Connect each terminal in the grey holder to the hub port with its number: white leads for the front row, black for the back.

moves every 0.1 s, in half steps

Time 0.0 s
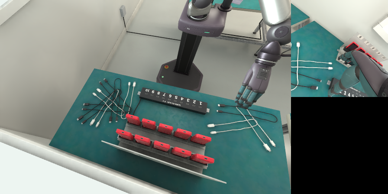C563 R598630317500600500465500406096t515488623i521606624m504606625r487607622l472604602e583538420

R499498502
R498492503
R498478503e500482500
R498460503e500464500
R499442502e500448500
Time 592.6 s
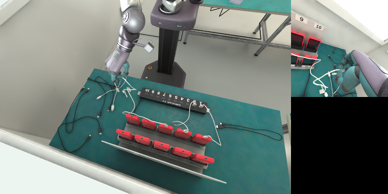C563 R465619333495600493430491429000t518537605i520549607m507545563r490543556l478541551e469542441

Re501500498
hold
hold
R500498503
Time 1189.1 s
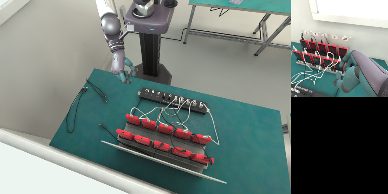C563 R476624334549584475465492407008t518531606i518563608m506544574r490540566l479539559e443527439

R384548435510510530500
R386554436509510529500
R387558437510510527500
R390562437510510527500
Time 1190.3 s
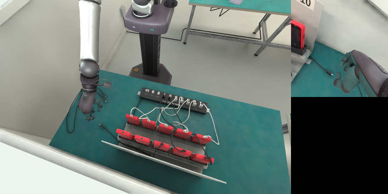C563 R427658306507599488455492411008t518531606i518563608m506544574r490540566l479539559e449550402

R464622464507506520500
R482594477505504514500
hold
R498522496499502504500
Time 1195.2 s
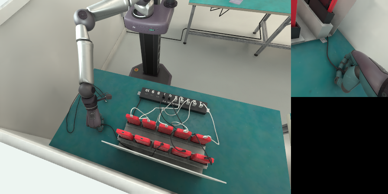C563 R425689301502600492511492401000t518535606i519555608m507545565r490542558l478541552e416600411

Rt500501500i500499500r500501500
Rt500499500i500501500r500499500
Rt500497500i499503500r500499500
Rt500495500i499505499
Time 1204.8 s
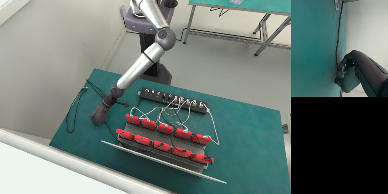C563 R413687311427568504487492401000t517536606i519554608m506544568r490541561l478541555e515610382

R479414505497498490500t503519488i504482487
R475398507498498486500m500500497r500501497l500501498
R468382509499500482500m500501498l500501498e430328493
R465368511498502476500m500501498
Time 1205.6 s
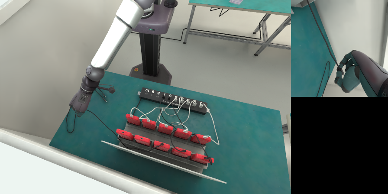C563 R404654314443582503484493401000t518536606i519554608m506545563r490543557l478542551e488558387

R472350507495502474500e297352641
R480340507495502474500e321390646
R490338510495502474500
R501342513496502472500
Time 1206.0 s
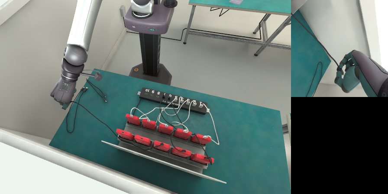C563 R401632315454589502482493402000t518536607i519554608m506545563r490543557l478542551e460537407

R512346511496500472500
R522352511496500472500
R532356511497500473500
R542358511497502473500
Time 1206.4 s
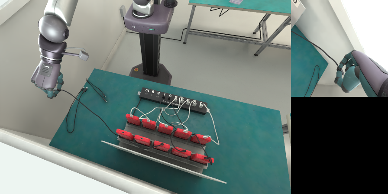C563 R403610316467594500480493402000t518536607i519554608m506545563r490543557l478542551e451531422

R552358511498502476500
R559358511498502476500
R563360512498502476500
R566362511498502476500
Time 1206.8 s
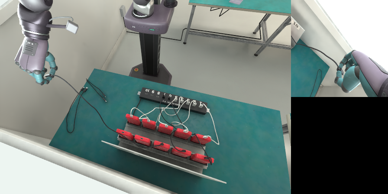C563 R412588317478598499478494403000t518536607i519554608m506545563r490543557l478542551e452526429

R569366514498504476500
R573372516496504475500
R579382521496504475500
R585392526495502476500
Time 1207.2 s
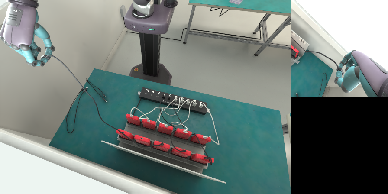C563 R423569319491600498475495403000t518536607i519554608m506545563r490543557l478542551e456523433

R592402530497502478500
R600412533496502475500e528478536
R608424539496502475500e530476540
R614434544496502475500
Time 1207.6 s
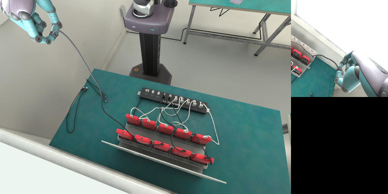C563 R438555323503600495474496404000t518536607i519554608m506545563r490543557l478542551e461519438

R620446549496502475500
R628454552496500475500
R631464554496500475500
R633470556495500474500
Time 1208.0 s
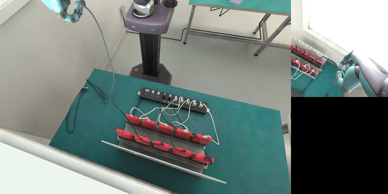C563 R457548330516598493473497404000t518536607i519554608m506545563r490543557l478542551e469515447

R633476556495502474500
R632480553496502472500
R632486550497502473500
R633490548496502475500
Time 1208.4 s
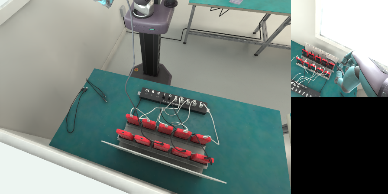C563 R478544338529595490471499404000t518536607i519554608m506545563r490543557l478542551e479512457

R637496546495500474500
R644504547495500474500
R646512541493500472500
R646520538492500474500
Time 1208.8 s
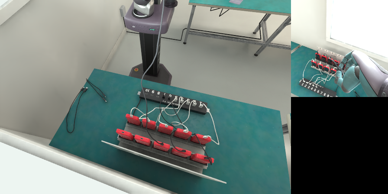C563 R500544344541590487471500404000t518536607i519554608m506545563r490543557l478542551e488511466

R638532532492500474500
R625546530492500474500
R604564524493500475500
R580578519493500475500
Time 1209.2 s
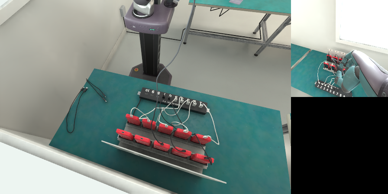C563 R521550348553583484471500404000t518536607i519554608m506545563r490543557l478542551e494512472

R557592517495500479500
R538600513496502482500
R517610510496502485500
R501620506497502488500
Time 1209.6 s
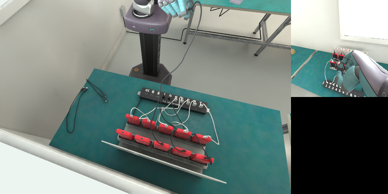C563 R529564350561577482471500404000t518536607i519554608m506545563r490543557l478542551e494512473

R486630505497502488500
R476638502497502488500
R469634502498502489500
R469622502499502492500
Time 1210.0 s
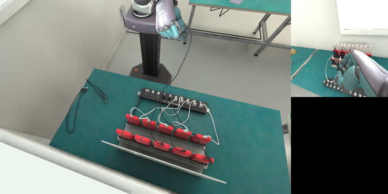C563 R527584350566572480471501404000t518536607i519554608m506545563r490543557l478542551e488511466

R469608502500502493500
R473600503499502494500
R473596503499502494500
R475596504498502493500
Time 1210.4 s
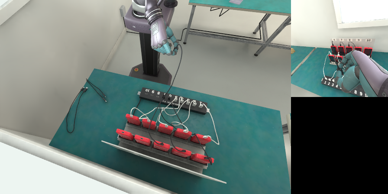C563 R524600350569570480470502405000t518536607i519554608m506545563r490543557l478542551e482512456

R473602503498502493500
R470616500496504492500e477526389
R465630497497504490500e476538368
R462640494497504490500
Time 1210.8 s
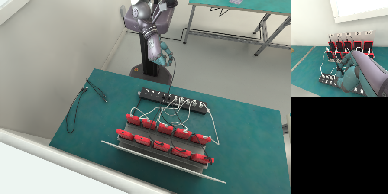C563 R520616350572566478469502405000t518536607i519554608m506545563r490543557l478542551e477515440

R462642494497504490500
R464636491
R468628489
R472620487e467590379
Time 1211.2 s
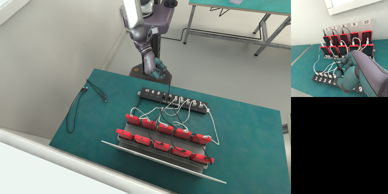C563 R515637348575562477468503405000t518536607i519554608m506545563r490543557l478542551e472526418

R473616485
R473614483
R474612481
R475610479
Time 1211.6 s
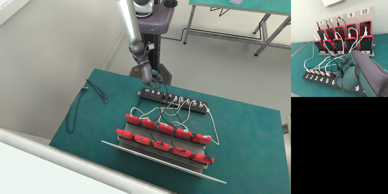C563 R511655345575562477468503405000t518536607i519554608m506545563r490543557l478542551e467540402

R479600482
R485570487
R492540494
hold
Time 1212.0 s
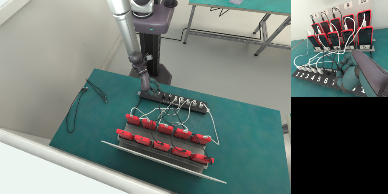C563 R508668342575562476468503405000t518536607i519554608m506545563r490543557l478542551e465551393

hold
hold
hold
R497514500497500498500e487522491
R497530498495500496500e483542480
